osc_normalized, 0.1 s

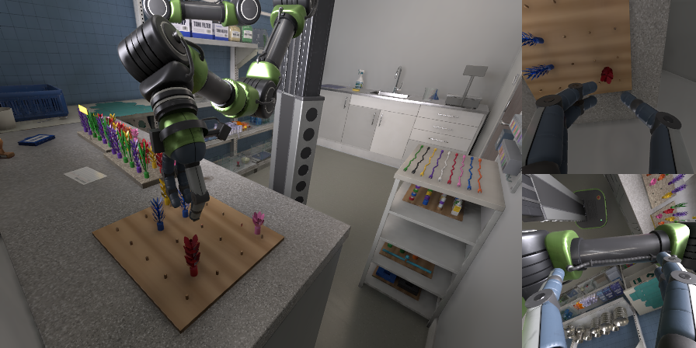R 258 -221 1550, 0 0 -100, 100 0 0, 126, tips 0 -75 146, 12 74 147, -12 74 147. L 515 665 1089, 0 0 -100, -23 97 0, 33, tips 0 25 145, 12 -25 146, -12 -24 147. Base. Camera 558 1020 1324, -40 -80 -45, -91 41 6

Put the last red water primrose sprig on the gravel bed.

[0.000, 0.000, 0.000, 0.000, 0.000, 0.000, -1.00, 0.000, 0.000, 0.000, 0.000, 0.000, 0.000, 0.000, 0.000, 0.000, -0.004, -0.004, -0.056, 0.000, 0.000, 0.000, 0.48, 0.000, 0.000, 0.000, 0.000, 0.000, 0.000, 0.000, 0.000, 0.000, 0.000, 0.000, 0.000]
